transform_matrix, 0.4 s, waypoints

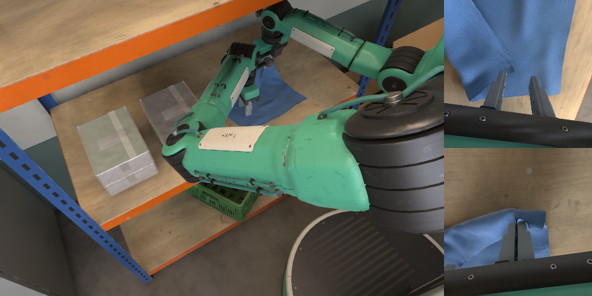R 717 -34 682, 19 0 -98, 7 -100 2, 2. L 617 113 638, 0 -1 -100, -99 11 0, 33. Camera 5 480 1412, 54 -23 -81, -49 -87 -7
right matrix: 0.979 0.065 0.195 0.717 0.067 -0.998 -0.003 -0.034 0.194 0.016 -0.981 0.682; gripper: 0.002
left matrix: -0.107 -0.994 0.000 0.617 -0.994 0.107 -0.013 0.113 0.013 -0.002 -1.000 0.638; gripper: 0.033

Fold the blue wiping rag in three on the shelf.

right matrix: 0.979 0.065 0.194 0.717 0.067 -0.998 -0.003 -0.034 0.194 0.016 -0.981 0.681; gripper: 0.000
left matrix: -0.076 -0.997 0.002 0.623 -0.997 0.076 -0.012 0.112 0.012 -0.003 -1.000 0.616
